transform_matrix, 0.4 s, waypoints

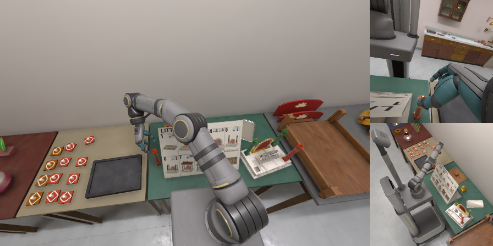R 371 263 200, -21 -45 -87, -90 43 -1, 31, tips 13 9 105, 12 69 105, 6 36 62. Base. Camera 16 151 789, 62 -7 -78, -12 -99 0
matrix: -0.372 -0.905 -0.206 0.371 -0.784 0.426 -0.453 0.263 0.497 -0.007 -0.867 0.200; gripper: 0.031; thumb: 0.013 0.009 0.105; index: 0.012 0.069 0.105; middle: 0.006 0.036 0.062
base: 0.000 0.000 0.000

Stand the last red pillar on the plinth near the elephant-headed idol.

matrix: -0.322 -0.928 -0.187 0.374 -0.794 0.372 -0.481 0.258 0.516 -0.007 -0.856 0.191; index: 0.012 0.068 0.105
